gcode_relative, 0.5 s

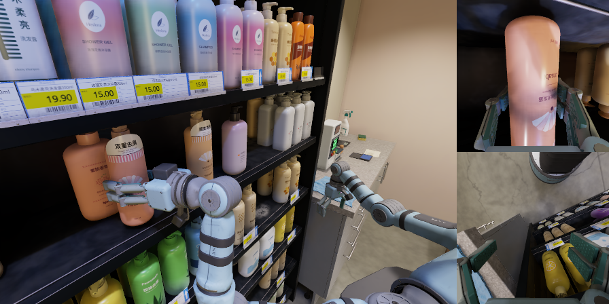R 553 -211 927, 0 0 -100, 0 100 0, 120. L 407 615 1356, 72 68 -12, -69 73 0, 70. Camera -61 560 1598, 86 -34 -39, -37 -93 -1

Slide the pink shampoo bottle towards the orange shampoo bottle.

T1 G91 G1 X0.0 Y0.0 Z0.0 A0.0 B0.0 C0.0 S120.0
T2 G91 G1 X17.8 Y-31.8 Z-8.1 A-0.1 B0.2 C-6.0 S60.2
